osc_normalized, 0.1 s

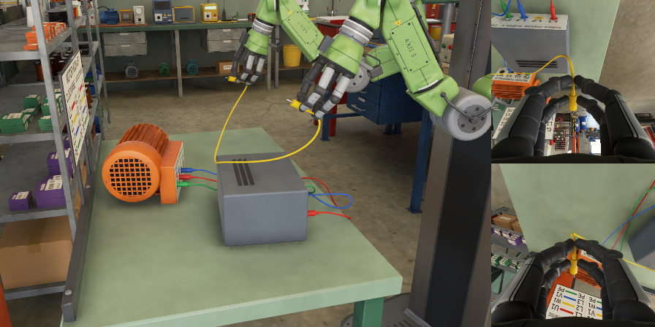R 396 -482 284, 29 -26 -92, 6 97 -25, 0, tips 18 -5 148, 18 10 147, -18 13 146, -18 -11 146. L 501 21 322, 47 -18 -87, 35 94 0, 0, tips 19 8 147, 18 -9 147, -18 -12 146, -18 13 146. Base. Camera 1027 744 558, -43 -82 -37, -88 47 -1

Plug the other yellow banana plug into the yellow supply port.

[-0.082, -0.119, 0.037, -0.012, -0.029, -0.103, 0.99, 0.000, 0.000, 0.000, 0.000, 0.000, 0.000, 0.000, 0.000, 0.000, 0.000, 0.000, 0.000, 0.000, 0.000, 0.000, 0.000, 0.000, 0.000, 1.00, 0.000, 0.000, 0.000, 0.000, 0.000, 0.000, 0.000, 0.000, 0.000, 0.000, 0.000, 0.000, 0.000, 0.000, 0.000]
